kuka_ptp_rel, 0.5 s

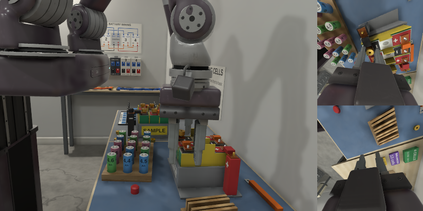R joints 16 13 46 107 0 13 -100, 336 -269 179, 0 0 -100, 100 -10 0, 32. L joints -28 32 38 93 0 17 91, 376 18 134, 0 0 -100, 88 -47 0, 28. Torso joints 829. Base. Camera 263 -639 349, 6 98 -21, 100 -5 3

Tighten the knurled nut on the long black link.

L: PTP_REL {A1 0.06, A2 -0.08, A3 -0.09, A4 0.17, A5 0.65, A6 0.11, A7 58.02}
L: GRIP(0.4)
